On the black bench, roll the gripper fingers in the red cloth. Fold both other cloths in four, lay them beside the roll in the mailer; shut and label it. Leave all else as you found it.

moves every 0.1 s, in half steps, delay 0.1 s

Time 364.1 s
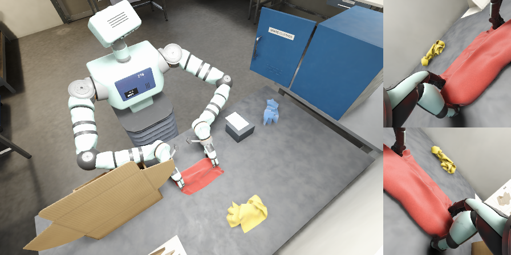C552 R467728342500600500553500415060t513504605i518576605m503576605e384664342 L508727368500600499447501585044t513483604i517424606m504430605e531667452

Rt500507500i500496500m500497500 Lt499506500i500501499m500499500
Rt500512500i500493500m500495500 Lt500509500i501502499m500496500
Rt500513499i500492500m500494499 Lt500510500m500495500
Ri500494500m500495500
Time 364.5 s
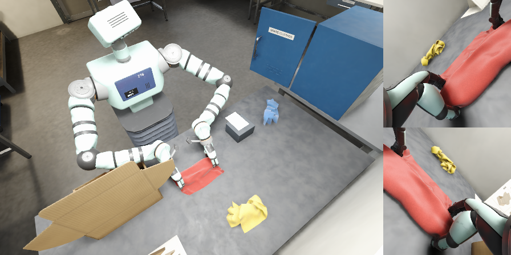C552 R467728342500600500553500415049t513511605i517572605m503573605e384664342 L508727368500600499447501585050t513490604i518425605m504429605e531667452

Ri500495500m500495500 Li500501500m500496500
Ri500496500m500495501 Li500502500
Rt500499500m500496500 Lm500497501
Rm500498500 Lt500496500i500503500m500501500
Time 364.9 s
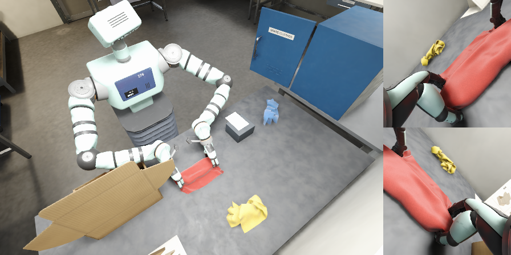C552 R467728342500600500553500415038t513517604i517567606m503568605e384664342 L508727368500600499447501585057t513495604i518425605m504426605e531667452

Rt500495501i500502500m500502500 Lt500492500i500505500m500503500
Rt500492501i500504500m500505501 Lt500498500i500502500m500501500
Rt500491501i500505500 Lm500502500
Rt500494500i500505500m500505500 Li500501500
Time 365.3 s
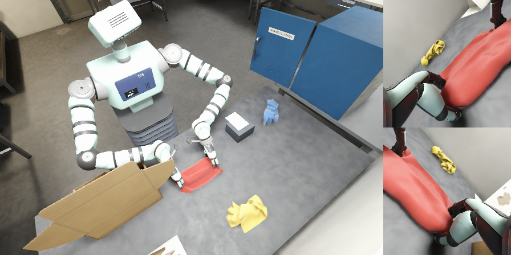C552 R467728342500600500553500415044t513512605i518569606m503568605e384664342 L508727368500600499447501585051t513491604i518428605m504427605e531667452

Ri500502500 Lm500502501
Rm500504500 Li500501501
hold
Rt500501500m501500500 Lt500498500i500502500
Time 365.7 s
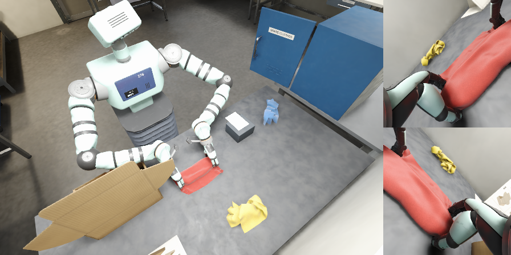C552 R467728342500600500553500415052t513508605i518572606m503572605e384664342 L508727368500600499447501585052t512493604i518428606m504429605e531667452

Rt500506500i500497500m500498500 Lt500493500i500505500m500502500
Rt500511499i500494500m500496500 Lt500499500i500499500m500501500
Rt500513499i500492500m500495500 Lt500495500i500502500m500503500
Rt500511499i500492500m500494500 Lt501491499i500505499m500505499
Rt500505499i500494499m500495499
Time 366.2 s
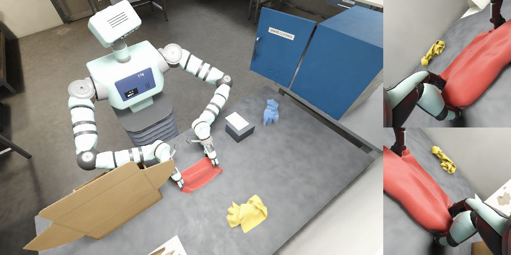C552 R467728342500600500553500415037t513518604i518567606m504568605e384664342 L508727367500600499447501585046t513489604i518430606m504430605e531667452

Rt500501500i500497499m500497500 Lt501489498i500508499m500505499
Rt500496500i500500499m500499500 Lt500493499m500504500
Rt500492501i500503500m500502501 Lt500498500i500504500
Rt500491501i500504501
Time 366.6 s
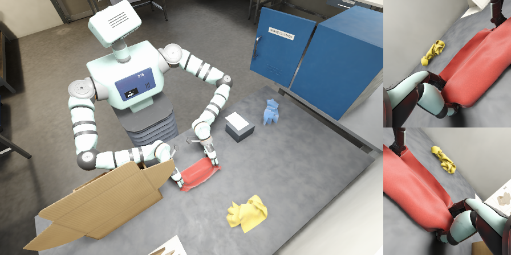C552 R467728342500600500553500415032t513520604i518563605m504565605e384664342 L508727367500600499447501585029t514478603i518436605m504436604e531667452

Lt499502501m500502500
Rm500502500 Lt499502501
Rm500502500 Lt500502501
Rm500502500 Lm500500501
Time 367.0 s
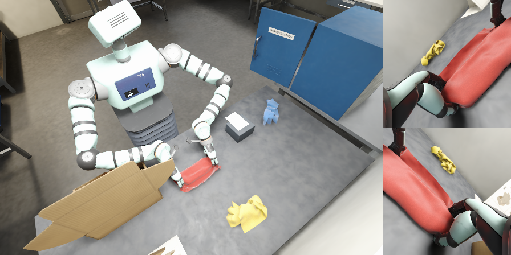C552 R467728342500600500553500415042t513512605i518567606m504566605e384664342 L508727368500600499447501585030t513480604i518436605m504438604e531667452

Rt500504500i500498500m500499500 Lt500502500
Rt500509499i500495499m500497500 Lt500503500i500500501m500499500
Rt501513498i500492499m500496499 Lt500505500m500498500
Rt501512498i500492499m500495500 Li500499500m500497500
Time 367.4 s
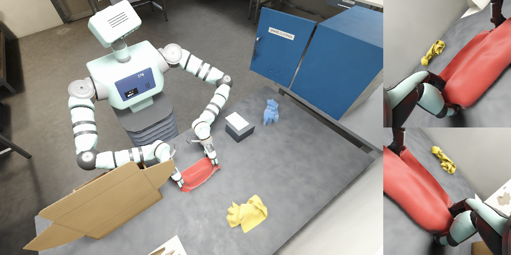C552 R467728342500600500553500415032t513519604i518563605m504565605e384664342 L508727368500600499447501585033t513483604i518436605m504438605e531667452

Rt500506499 Li500499500
Rt500501500i500498500
Rt499498501 Lt500497500i500502500m500501500
Rt499496501i500501500 Lt500492499i500505500m500502500
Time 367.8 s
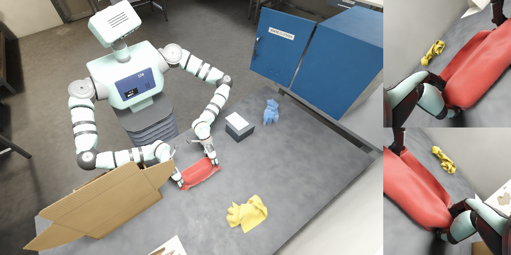C552 R467728342500600500553500415023t513524603i518559605m504561605e384664342 L508727368500600499447501585036t513485604i518436605m504436605e531667452

Rt499493501i500503500m500501500 Lt501488498i500508499m500504499
Rt500493501 Lt501488498i500508499m500504499
Lt501493499
Ri500502501m500501501 Lt500498500m500502500
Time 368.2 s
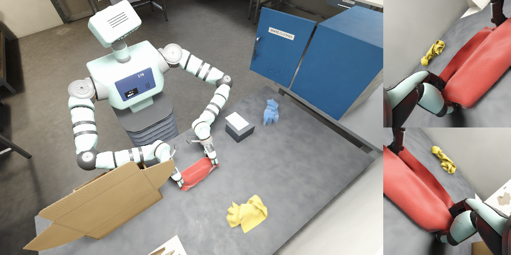C552 R467728342500600500553500415031t513518604i518562605m504562605e384664342 L508728368500600499447501585020t514473603i518442605m504440604e531667452

Rt500502500i500500501 Lm500502501
Rt500508499i500497500m500499500 Lt499501501
Rt501513498i500493499m500497499 Lt499502501
Rt501513497i500492498m500495499 Li500501500
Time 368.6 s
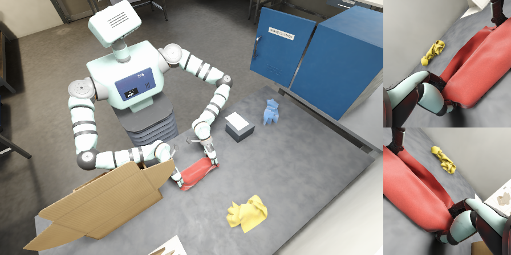C552 R467728342500600500553500415025t513523604i518560605m504561605e384664342 L508727368500600499447501585019t513474604i518443604m504442605e531667452

Ri500493498 Lt500497500i500503500m500502500
Rt500506499i500494499m500496500 Lt500497499
Rt500504499 Lt501493498i500505499m500503499
Rm500498500 Lt501492497i500507498m500504499
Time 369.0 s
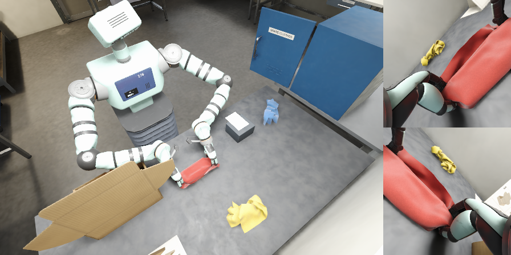C552 R467728342500600500553500415010t514532602i518553604m504556604e384664342 L508727368500600500447500585015t513472603i518445605m504444605e531667452

Rt500504499i500496499m500497499
Lt500495499i500505499
hold
Rt500502500i500498500m500498500
Lt500497499i500504499m500502500
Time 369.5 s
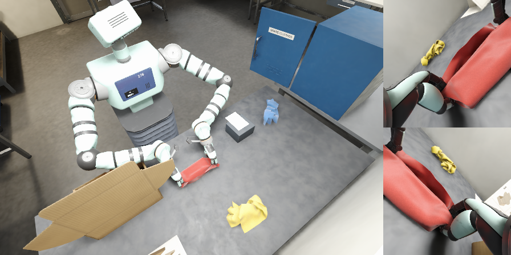C552 R467728342500600500553500415004t514535601i518551603m504553604e384664342 L508727368500600500447500585006t514467602i518449604m504447604e531667452

Rt500502500i499497500 Lt500497499
Rt500503499m500498500
Ri500496499 Lt500497499
Rt500504499i500496499m500498500 Li500504499m500501500
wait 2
Rt500504499i500496499m500498500 Lt500497499
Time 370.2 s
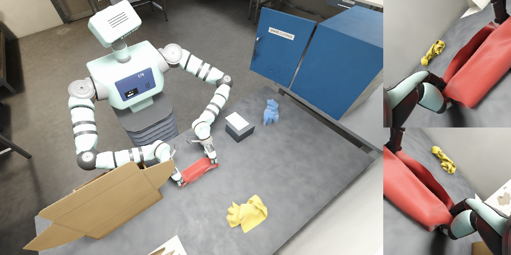C552 R467728342500600500553500415001t514536602i518549604m504550604e384664342 L508727368500600500447500585003t513465601i518450604m504450604e531667452

Ri500495499 Lm500501500
Rt500505499
Rt500505498m500498499 Li499504499
Rt500506498i499495498 Lt501496499
hold
Ri500494498m500498500 Li500504499m500501500
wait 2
Li500505499
R498494501m500498499 L497494500
R500490503 L496490501m500502500
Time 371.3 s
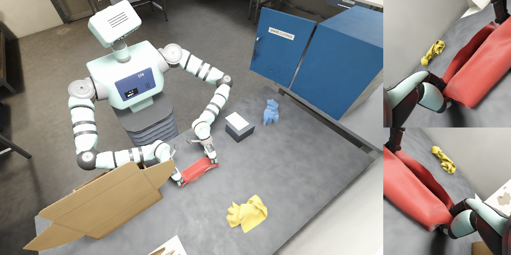C552 R467727342500600500553500415001t513535603i518549604m504549605e384663342 L508727367500600500447500585002t513465602i518451604m504450604e531667452

R502488503 L496488501t501495499
R502486503 L494486499
R500484503m500498499 L494484499i500505498
R500484503 L493484500t501494498m500502499
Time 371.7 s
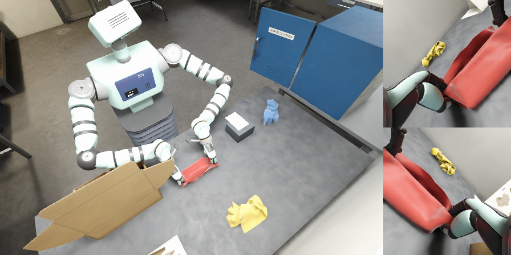C552 R467725342500600500553500415001t513535603i518549604m504549604e384662342 L508725367500600500447500585002t513465602i518451604m504451605e532666451

R500484503 L494484502i499506498
R500484503 L496482501
R498484504 L497482502
R498484504 L495484504
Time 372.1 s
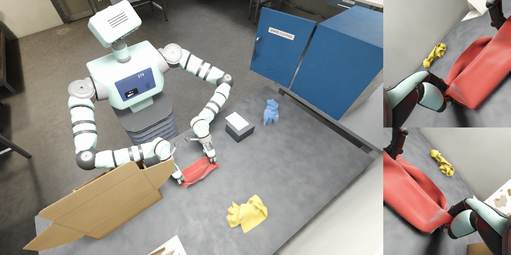C552 R467722343500600500553500415001t513535603i518549604m503549604e385661342 L507722367500600500447500585001t513465603i517452604m504452604e532665451

R496484505 L495484504
R496484505 L498484504
R495484504t501507498e503486498 L496484505
R495484504 L495484504
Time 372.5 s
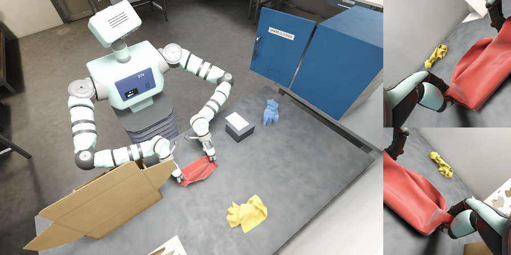C552 R467720343500600500553500415000t513535603i518548604m503548604e384659341 L506719368500600499447501585001t513466603i517452604m504452604e533664452

R498484504 L495484504
R498484504i499494498 L496486505
R496484505 L498486504
R498488504m500498500 L497488502
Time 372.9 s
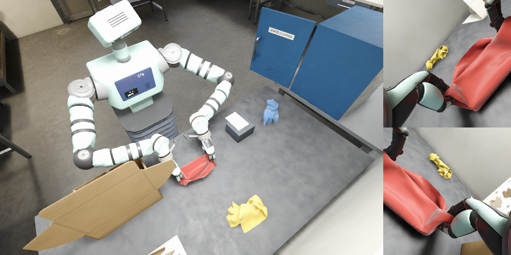C552 R467717344500600500553500415000t513536603i518549605m503548604e384657341 L506717369500600500447500585001t513466603i517452604m504452604e533663452

R497492502t501507497 L497490502
R497494502
Rt501508497m500498499
hold
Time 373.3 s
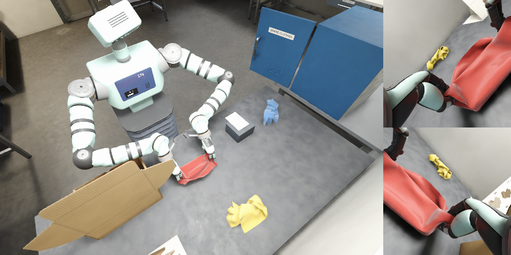C552 R467716344500600500553500415000t513536603i518549605m503548604e384657340 L506716369500600500447500585001t513466603i517452604m504452604e533662452

hold
hold
hold
hold
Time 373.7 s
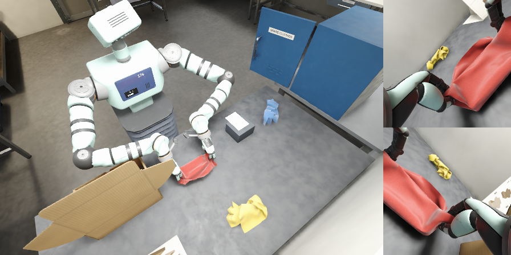C552 R467716344500600500553500415000t513536603i518549605m503547604e384657340 L506716369500600500447500585001t513466603i517452604m504452604e533662452

R497500502 L497494502498500504500
R497502502 L498492504496500508500
R496506505 L498490507491500514500
R496510508 L496490508487498520500
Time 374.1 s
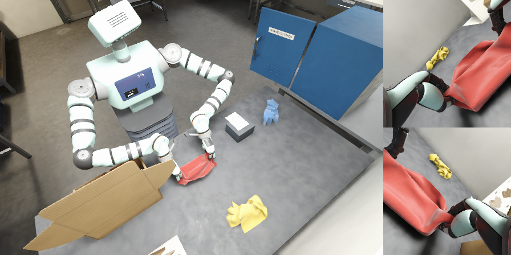C552 R467718344500600500553500415000t513536603i518549605m503547604e384658341 L506715369494600496447500585001t513465603i517452604m504452604e534662455

R496514508 L497490510485500524500
R493514508 L497488510484500525500e512498539
R493514508 L496488508482500526500e509498538
R495514506 L496488508482500526500
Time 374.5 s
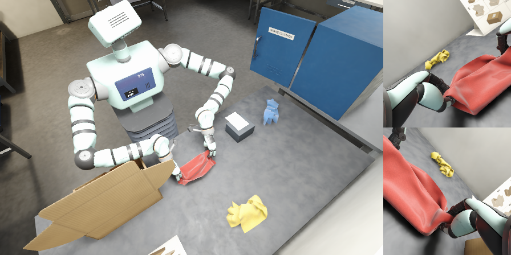C552 R466722346500600500553500415000t513536603i518549605m503547604e384661341 L505714370475596484447500584001t513465603i517452604m504452604e536662463

R495514506 L497488510484500525500
R492514506 L497492510485500524500
R494510505 L496492505488500517500
R497506502 L498494504493500510500
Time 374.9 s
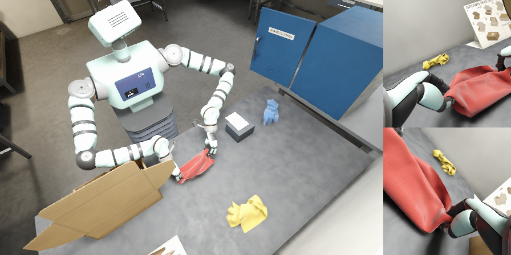C552 R465725347500600500553500415000t513536603i518549605m503547604e384663342 L504712371460588474447500584001t513466603i517452604m504452604e537663471

hold
hold
R497496502
hold
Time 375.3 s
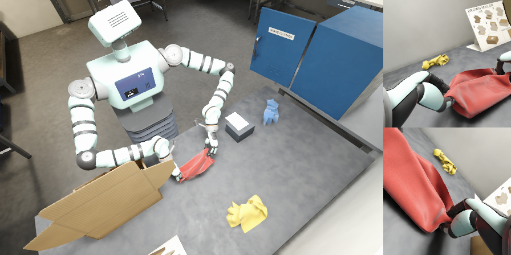C552 R465726347500600500553500415000t513536603i518549605m503547604e384663342 L504712372458587473447500585001t513466603i517452604m504452604e537663472

hold
hold
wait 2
R499500498t500505498i500495498m501500500
R499502498t500499500i500498500m500502501
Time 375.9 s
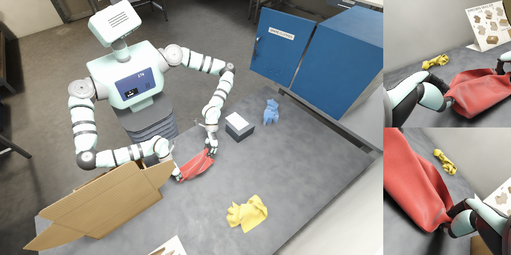C552 R465726347500600500553500415000t513536603i518549605m503547604e384663342 L504712372458587473447500585001t513466603i517452604m504452604e537663472

R500504500t500488501i500507500m500509501
R500504500t500491502i500503501m500504501
R498500501t500486501i500509500m500508500
Rt500487500i500511500m500510500
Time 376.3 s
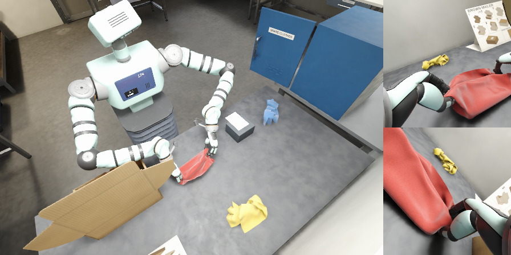C552 R465727347500600500553500415014t513526605i518553605m504553605e384664343 L504712372458587473447500585001t513466603i517452604m504452604e537663472

Rt500489500
hold
hold
Rt500498500m500502500
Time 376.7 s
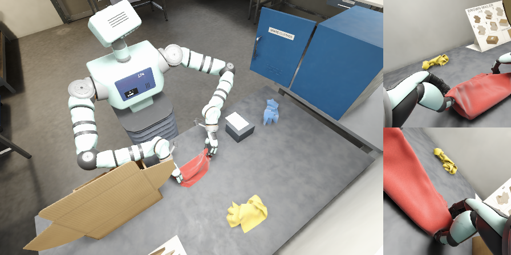C552 R465727347500600500553500415034t513516604i518563605m503563605e384664343 L504712372458587473447500585001t513465603i517452604m504452604e537663472

Rt500497500i500503500m500503500
Rt500497500m500503500
hold
Rt500497500i500502500m500502500
Rt500496500i500504500m500504500
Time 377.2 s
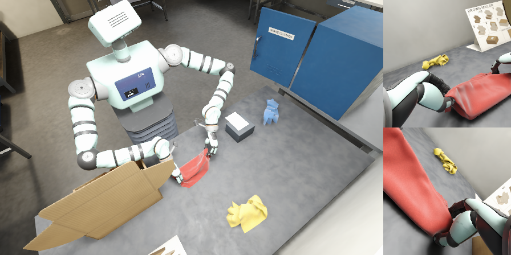C552 R465727347500600500553500415041t513513604i518566605m503566605e384664343 L504712372458587473447500585001t513465603i517452604m504452604e537663472

hold
hold
Rt500498500i500502500m500502500
Rt500496500i500503500m500503500
Rm500503500
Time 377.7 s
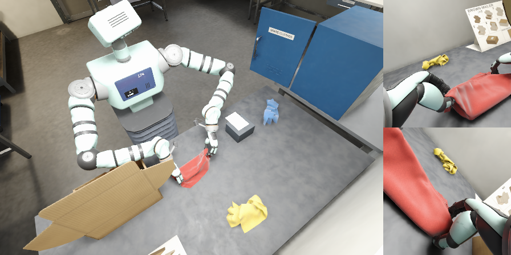C552 R465727347500600500553500415049t513509605i518570605m503570605e384664343 L504712372458587473447500585001t513465603i517452604m504452604e537663472

hold
hold
hold
Rt500498500i500503500m500502500
